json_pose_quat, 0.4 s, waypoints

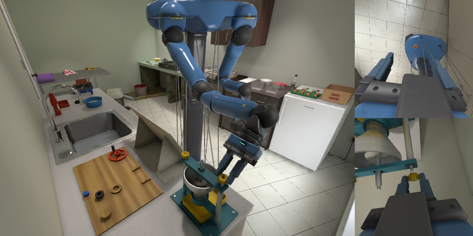R 736 -252 247, 26 -71 -66, 93 35 -1, 29. L 227 205 77, 10 0 -99, 0 -100 0, 94. Base. Camera 1045 -486 634, -85 25 -46, 29 96 -2
{"right": {"position": [0.736, -0.252, 0.247], "rotation": [0.335, 0.515, 0.752, -0.240], "gripper": 0.029}, "left": {"position": [0.227, 0.205, 0.077], "rotation": [0.002, 0.999, 0.000, 0.050], "gripper": 0.094}, "base": [0.000, 0.000, 0.000]}

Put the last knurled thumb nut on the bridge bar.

{"right": {"position": [0.734, -0.253, 0.234], "gripper": 0.023}, "left": {"position": [0.226, 0.205, 0.077]}}
